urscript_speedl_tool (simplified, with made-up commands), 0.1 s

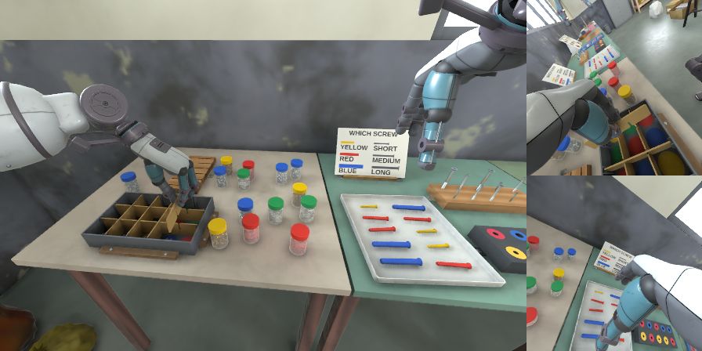R 269 150 341, 0 100 0, 32 0 95, 119, tips 21 -14 152, 30 130 154, 6 130 155. L -222 349 426, 0 100 0, -100 0 4, 0, tips 21 -48 153, 33 -67 155, 8 -66 154. Camera 456, 0 55 84, 100 0 0

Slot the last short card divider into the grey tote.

right: speedl(in_tool([0.001, 0.001, 0.000, 0.00, 0.00, 0.00]), a=5)
right: rq_move(0)
right: set_thumb([0.000, 0.000, 0.000])
right: set_index([0.000, 0.000, 0.000])
right: set_middle([0.000, 0.000, 0.000])
left: speedl(in_tool([0.000, 0.001, 0.000, -0.01, 0.01, 0.12]), a=5)
left: rq_move(255)
left: set_thumb([0.000, 0.000, 0.000])
left: set_index([0.000, 0.000, 0.000])
left: set_middle([0.000, 0.000, 0.000])
